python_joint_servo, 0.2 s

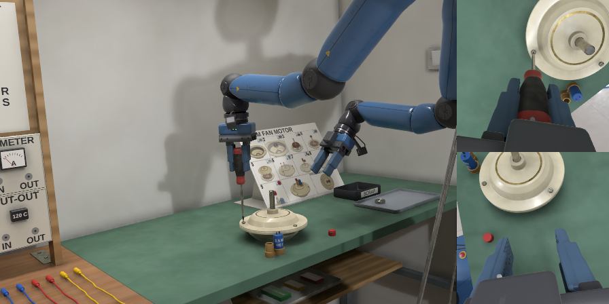R joints 22 -3 98 42 -89 -81, 468 -214 166, 33 58 -74, 87 -50 0, 50. L joints -20 39 57 0 -96 -59, 619 19 212, -1 0 -100, -98 -19 1, 30. Torso joints 838. Base. Camera -78 1168 438, 53 -84 -14, -85 -53 -6
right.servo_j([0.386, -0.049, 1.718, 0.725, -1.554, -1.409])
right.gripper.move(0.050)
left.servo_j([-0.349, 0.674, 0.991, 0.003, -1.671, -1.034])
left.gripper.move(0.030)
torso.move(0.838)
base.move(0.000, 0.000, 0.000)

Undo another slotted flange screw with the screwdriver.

right.servo_j([0.386, -0.048, 1.717, 0.725, -1.554, -1.409])
left.servo_j([-0.351, 0.664, 1.001, 0.000, -1.663, -0.596])
left.gripper.move(0.000)
